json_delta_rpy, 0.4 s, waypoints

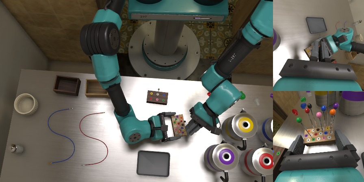R 691 -21 33, -18 92 -34, 98 19 0, 90. L 718 27 143, 58 -59 -56, -46 -80 37, 6. Camera 877 -163 1230, -27 -2 -96, -4 100 -1

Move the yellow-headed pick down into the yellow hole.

{"right": {"position": {"x": -0.1, "y": 0.0, "z": -0.1}, "grip": 0.87}, "left": {"position": {"x": 0.0, "y": -0.2, "z": -10.9}, "rotation": {"roll": -0.1, "pitch": 0.0, "yaw": -0.1}, "grip": 0.05}}
